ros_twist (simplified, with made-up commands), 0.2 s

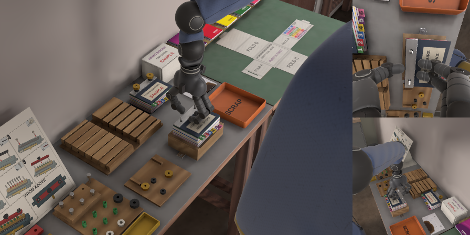R 689 -120 896, 0 1 -100, -95 -30 -1, 28, tips 0 -27 159, 15 24 161, -15 24 160. Base. Camera -295 657 2028, 59 -44 -67, -59 -81 0

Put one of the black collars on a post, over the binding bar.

twist: {linear: {x: 0.000, y: 0.000, z: 0.000}, angular: {x: 0.00, y: 0.00, z: 0.00}}
gripper: {position: 0.029}
thumb: {thumb_x: 0.000, thumb_y: 0.001, thumb_z: -0.005}
index: {index_x: 0.000, index_y: 0.000, index_z: 0.000}
middle: {middle_x: 0.000, middle_y: 0.000, middle_z: 0.000}
cmd_vel: {linear: {x: 0.000, y: 0.000}, angular: {z: 0.00}}
